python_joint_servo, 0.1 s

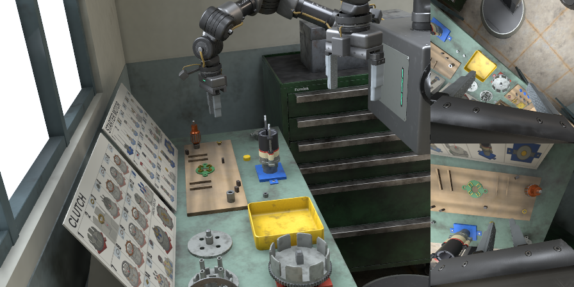R joints 121 23 -126 84 -70 31 -52, 594 -254 963, 0 1 -100, 34 -94 -1, 30. L joints 162 41 -113 130 -78 58 -158, 319 270 1160, 0 0 -100, -47 88 0, 110. Torso joints 635. Base. Camera 638 1266 1490, -2 -92 -39, -99 6 -10
right.servo_j([2.110, 0.394, -2.197, 1.460, -1.225, 0.539, -0.913])
right.gripper.move(0.030)
left.servo_j([2.836, 0.708, -1.967, 2.262, -1.355, 1.015, -2.749])
left.gripper.move(0.110)
torso.move(0.635)
base.move(0.000, 0.000, 0.000)

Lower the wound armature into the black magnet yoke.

right.servo_j([2.055, 0.371, -2.266, 1.240, -1.241, 0.582, -0.943])
